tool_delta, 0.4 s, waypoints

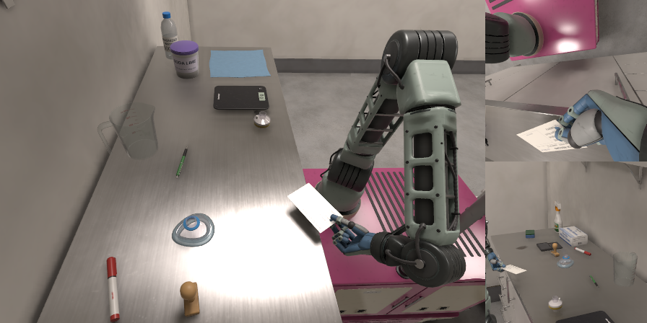R 244 572 349, -66 1 75, 1 100 0, 0, tips 13 33 104, 20 41 105, 6 43 105, -8 34 53, -18 33 48. Camera 619, 2 72 69, 100 -3 0

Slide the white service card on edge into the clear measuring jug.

R499498501500500500500t502513495i498494497m499494497r500500498l500500498
